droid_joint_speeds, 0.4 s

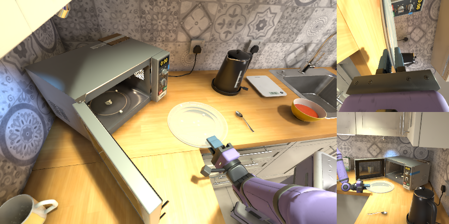R joints -55 58 -30 138 61 -71 113, 719 -8 76, 86 -50 -3, 2 -2 100, 12. Camera 697 372 557, 36 -60 -71, -82 -57 7

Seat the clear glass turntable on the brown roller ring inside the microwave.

[0.07, -0.05, -0.20, -0.11, -0.84, -0.13, 0.15, 1.00]
